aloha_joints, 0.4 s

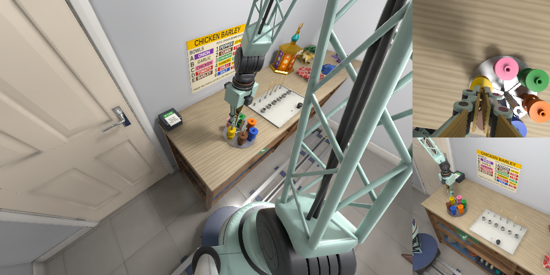R joints -2 25 134 0 21 -32, 554 20 157, 0 0 -100, 57 -82 0, 4. Torso joints 166. Base. Camera 52 205 736, 58 -4 -81, -7 -100 0
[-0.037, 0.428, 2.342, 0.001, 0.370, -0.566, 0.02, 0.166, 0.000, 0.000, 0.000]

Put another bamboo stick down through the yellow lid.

[-0.037, 0.428, 2.342, 0.001, 0.369, -0.566, 0.11, 0.166, 0.000, 0.000, 0.000]
